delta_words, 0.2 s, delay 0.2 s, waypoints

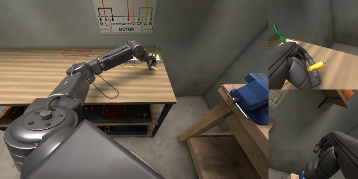R 348 106 212, 11 92 37, 27 -39 88, 13, tips 14 21 90, 14 58 91, 5 37 62, -8 34 55, -18 33 50. L 129 407 516, 33 91 -24, -58 0 -81, 3, tips 15 -27 90, 16 -48 91, 5 -38 53, -8 -35 48, -18 -35 43. Base. Head 32 50. Camera 450, 0 77 64, 100 0 0

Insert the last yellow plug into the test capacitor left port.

R left 1t499500500i500501500m500500499r500500500l500500499 L right 1 up 23 away 17 tipaway 9 cw 6 tipleft 2 close 3t501487494i502513494m500500500r500499499l500501500 B500500500 E496500
